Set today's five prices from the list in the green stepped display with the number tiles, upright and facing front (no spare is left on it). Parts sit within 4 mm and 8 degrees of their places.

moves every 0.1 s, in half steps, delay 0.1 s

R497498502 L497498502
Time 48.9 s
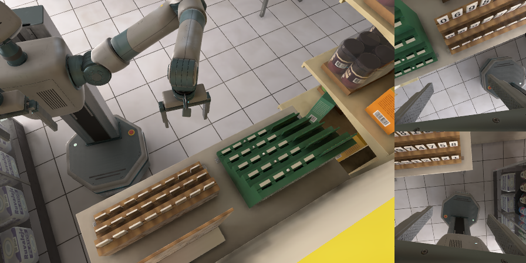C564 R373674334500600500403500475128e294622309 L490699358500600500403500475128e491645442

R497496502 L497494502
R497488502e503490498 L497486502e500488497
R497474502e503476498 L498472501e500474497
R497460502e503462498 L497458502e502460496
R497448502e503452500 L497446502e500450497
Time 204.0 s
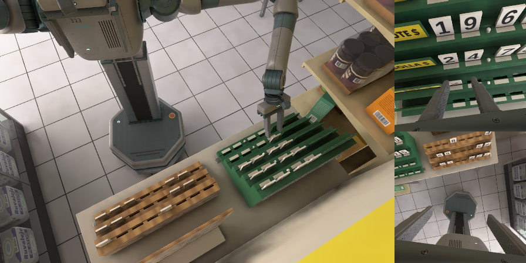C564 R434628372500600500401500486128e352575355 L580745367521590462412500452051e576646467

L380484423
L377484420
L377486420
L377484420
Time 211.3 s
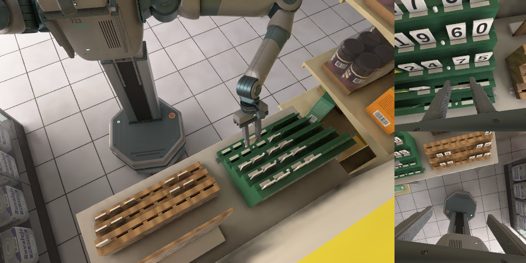C564 R434628372500600501401500486128e352575355 L564741358521590462412500452043e577650461

L576544517
L550548498
L524544491
L512534492
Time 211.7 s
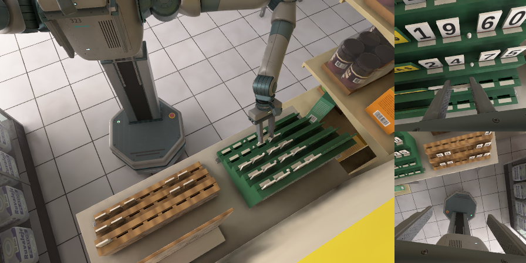C564 R434628372500600500401500486128e352575355 L576749361520590462412500452043e577650461

L503524497
L499516501
L497508503
hold
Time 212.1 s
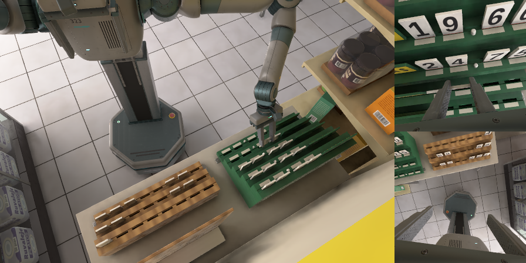C564 R434628372500600500401500486128e352575355 L577753360521590462412500452043e577652460

hold
hold
hold
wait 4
L499502501
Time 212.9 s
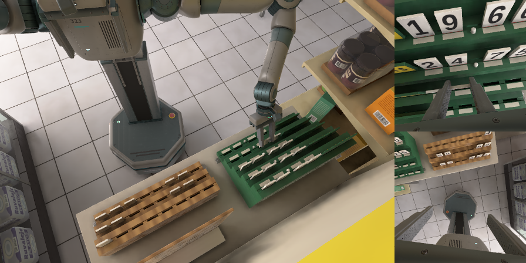C564 R434628372500600501401500486128e352575355 L577754360521590462412500452043e577652460

L496506501
L496512501
L497514503
L499516501
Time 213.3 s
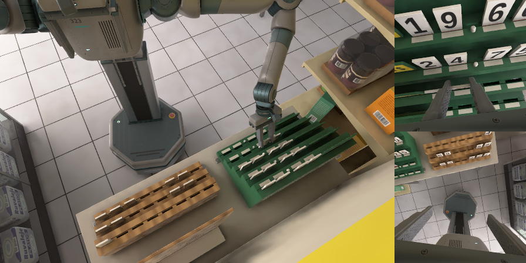C564 R434628372500600501401500486128e352575355 L577756360521590462412500452043e577653459

L499518501
L497518503
L497516503
hold
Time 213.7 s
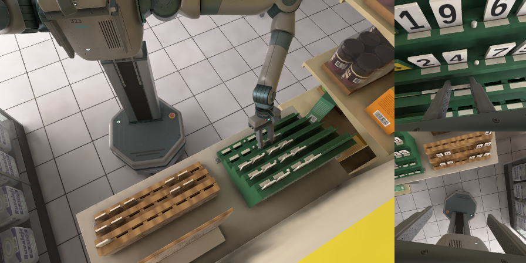C564 R434628372500600501401500486128e352575355 L577759360521590462412500452043e577654458

hold
hold
hold
L499498501500500500510
L499498501500500500508
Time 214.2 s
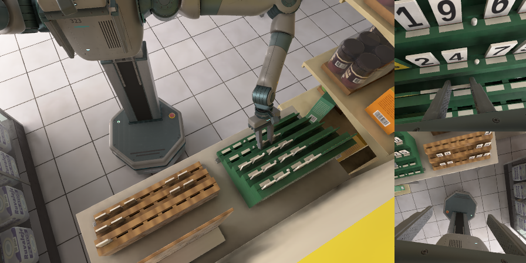C564 R434628372500600500401500486128e352575355 L577759360521590462412500452048e577654457

hold
hold
L497490503
L494480505
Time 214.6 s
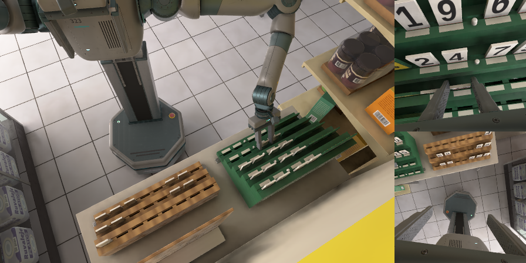C564 R434628372500600501401500486128e352575355 L577759360521590462412500452051e577654457

L491460511
L484438515
L468428513
L443432503
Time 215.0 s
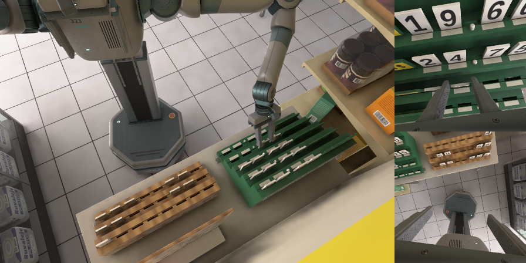C564 R434628372500600501401500486128e352575355 L575751362521590462412500452051e577650461

L419452485
L398470463
L385488446
L378494438e500560402
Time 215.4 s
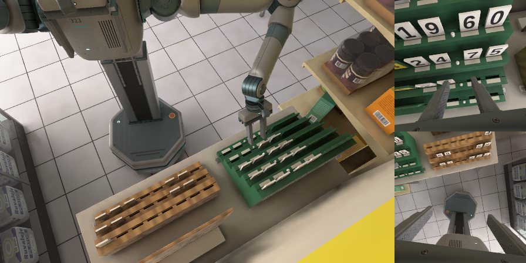C564 R434628372500600500401500486128e352575355 L560745357521590462412500452051e577654456

L377498437
L377496437
L374496437
L375498438
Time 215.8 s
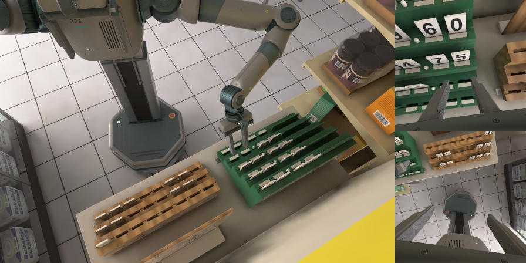C564 R434628372500600500401500486128e352575355 L540745346521590462412500452051e575664437

L375498435
L375498435e455556368
L375498435
L377498437
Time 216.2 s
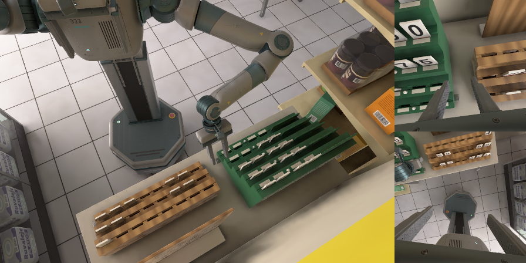C564 R434628372500600500401500486128e352575355 L519745335521590462412500452051e569674415

L377498437
L377498437
L377498437e414538380
L375498435e410530384
